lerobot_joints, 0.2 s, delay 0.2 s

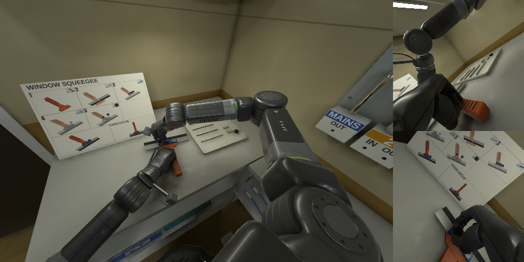R joints 99 54 -102 109 57 -58 59, 543 -219 838, -1 0 -100, 99 12 -1, 16, tips 15 32 124, 24 61 125, 5 65 125, -9 40 62, -21 39 56. L joints 48 8 -70 105 10 -40 32, 421 -217 831, 32 -52 -79, -41 68 -61, 0, tips 21 -44 80, 17 -51 125, 6 -44 74, -10 -40 66, -22 -39 60. Torso joints 209. Base. Head -39 36. Camera 122 -56 1301, 55 -50 -67, -62 -78 8
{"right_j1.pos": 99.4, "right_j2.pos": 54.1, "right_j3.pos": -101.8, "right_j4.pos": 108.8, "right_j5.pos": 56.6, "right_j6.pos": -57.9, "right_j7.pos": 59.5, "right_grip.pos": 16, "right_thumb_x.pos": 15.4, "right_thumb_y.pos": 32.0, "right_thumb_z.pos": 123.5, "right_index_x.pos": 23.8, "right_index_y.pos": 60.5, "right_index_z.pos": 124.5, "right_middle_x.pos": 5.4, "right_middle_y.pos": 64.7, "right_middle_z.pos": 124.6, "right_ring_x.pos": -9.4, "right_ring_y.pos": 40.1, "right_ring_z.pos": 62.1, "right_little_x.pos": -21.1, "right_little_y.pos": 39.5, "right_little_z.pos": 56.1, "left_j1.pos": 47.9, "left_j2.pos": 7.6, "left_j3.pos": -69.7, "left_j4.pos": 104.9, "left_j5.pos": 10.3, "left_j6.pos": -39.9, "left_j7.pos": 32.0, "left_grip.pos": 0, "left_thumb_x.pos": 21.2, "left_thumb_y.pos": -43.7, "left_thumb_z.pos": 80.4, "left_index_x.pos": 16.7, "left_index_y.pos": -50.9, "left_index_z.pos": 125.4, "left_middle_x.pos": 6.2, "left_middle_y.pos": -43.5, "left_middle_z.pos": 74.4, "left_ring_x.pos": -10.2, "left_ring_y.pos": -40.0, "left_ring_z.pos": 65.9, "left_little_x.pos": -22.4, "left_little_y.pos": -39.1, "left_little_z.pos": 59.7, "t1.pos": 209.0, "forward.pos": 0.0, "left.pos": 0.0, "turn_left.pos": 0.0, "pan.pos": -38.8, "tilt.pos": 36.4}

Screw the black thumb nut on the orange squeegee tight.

{"right_j1.pos": 97.7, "right_j2.pos": 41.4, "right_j3.pos": -99.0, "right_j4.pos": 105.5, "right_j5.pos": 52.2, "right_j6.pos": -91.3, "right_j7.pos": 106.3, "right_grip.pos": 1, "right_thumb_x.pos": 17.8, "right_thumb_y.pos": 58.5, "right_thumb_z.pos": 112.5, "right_index_x.pos": 21.6, "right_index_y.pos": 48.9, "right_index_z.pos": 120.0, "right_middle_x.pos": 5.2, "right_middle_y.pos": 49.3, "right_middle_z.pos": 118.2, "right_ring_x.pos": -10.0, "right_ring_y.pos": 40.6, "right_ring_z.pos": 58.0, "right_little_x.pos": -20.6, "right_little_y.pos": 40.6, "right_little_z.pos": 53.5, "left_j1.pos": 47.7, "left_j2.pos": 7.5, "left_j3.pos": -70.0, "left_j4.pos": 104.2, "left_j5.pos": 10.2, "left_j6.pos": -40.0, "left_j7.pos": 31.9, "left_grip.pos": 0, "left_thumb_x.pos": 22.0, "left_thumb_y.pos": -43.7, "left_thumb_z.pos": 80.3, "left_index_x.pos": 15.9, "left_index_y.pos": -52.6, "left_index_z.pos": 125.0, "left_middle_x.pos": 6.2, "left_middle_y.pos": -43.7, "left_middle_z.pos": 74.9, "left_ring_x.pos": -10.2, "left_ring_y.pos": -40.0, "left_ring_z.pos": 65.8, "left_little_x.pos": -22.4, "left_little_y.pos": -39.1, "left_little_z.pos": 59.6, "t1.pos": 208.0, "forward.pos": 0.0, "left.pos": 0.0, "turn_left.pos": 0.0, "pan.pos": -38.7, "tilt.pos": 36.4}
